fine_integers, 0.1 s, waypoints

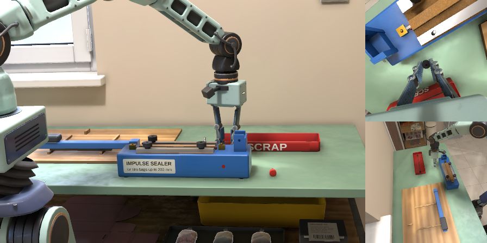R 481 -455 44, 0 1 -100, 26 97 1, 22. Base. Camera -1110 -613 504, 96 17 -23, 16 -99 -5
48081,-45487,4372,4089,31115,136,2213,0,0,0

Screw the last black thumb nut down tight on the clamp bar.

46756,-44324,8388,-5389,30889,170,1362,-6,4,1
